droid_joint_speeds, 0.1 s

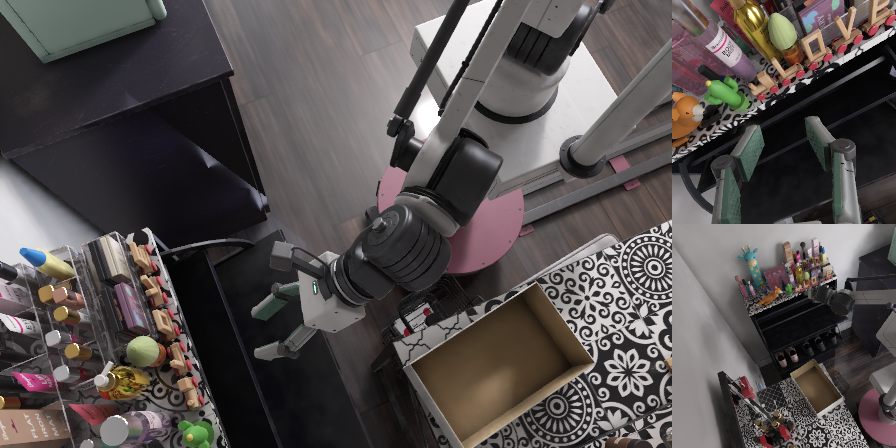R joints -36 9 118 -34 53 69, 649 308 1301, 75 -1 -66, -26 -93 -27, 45. Torso joints 441. Camera 606 435 2118, -12 -27 -96, -92 40 0

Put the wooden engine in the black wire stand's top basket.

[0.01, 0.44, 0.27, -0.32, -0.16, -0.51, 0.64, 0.000]
